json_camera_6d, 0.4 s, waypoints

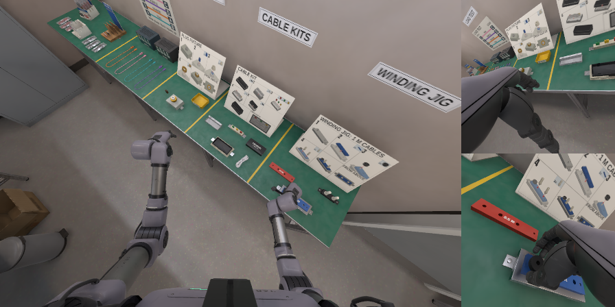R 328 219 903, 0 37 93, 77 -60 24, 36, tips 15 21 125, 23 72 126, 5 72 125, -11 40 65, -27 37 59. L -309 -39 800, 0 36 93, -2 93 -36, 96, tips 15 12 123, 26 -105 124, 5 -106 125, -16 -106 122, -40 -102 103. Base. Camera 968, 0 -36 -93
{"right": {"position": [0.328, 0.219, 0.903], "rotation": [-0.643, -0.711, 0.284, 0.765, -0.597, 0.239], "gripper": 0.036, "thumb": [0.015, 0.021, 0.125], "index": [0.023, 0.072, 0.126], "middle": [0.005, 0.072, 0.125], "ring": [-0.011, 0.040, 0.065], "little": [-0.027, 0.037, 0.059]}, "left": {"position": [-0.309, -0.039, 0.800], "rotation": [1.000, 0.016, -0.007, -0.017, 0.932, -0.363], "gripper": 0.096, "thumb": [0.015, 0.012, 0.123], "index": [0.026, -0.105, 0.124], "middle": [0.005, -0.106, 0.125], "ring": [-0.016, -0.106, 0.122], "little": [-0.040, -0.102, 0.103]}, "base": [0.000, 0.000, 0.000]}

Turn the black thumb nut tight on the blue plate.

{"right": {"position": [0.327, 0.221, 0.902], "rotation": [-0.993, -0.110, 0.040, 0.117, -0.926, 0.359], "gripper": 0.035, "thumb": [0.015, 0.022, 0.124], "index": [0.023, 0.072, 0.126], "middle": [0.005, 0.072, 0.125], "ring": [-0.012, 0.040, 0.066], "little": [-0.027, 0.037, 0.059]}, "left": {"position": [-0.309, -0.040, 0.800], "rotation": [1.000, 0.016, -0.006, -0.017, 0.932, -0.362], "gripper": 0.096, "thumb": [0.015, 0.012, 0.123], "index": [0.026, -0.105, 0.124], "middle": [0.005, -0.106, 0.125], "ring": [-0.016, -0.106, 0.122], "little": [-0.040, -0.102, 0.103]}, "base": [0.000, 0.000, 0.000]}
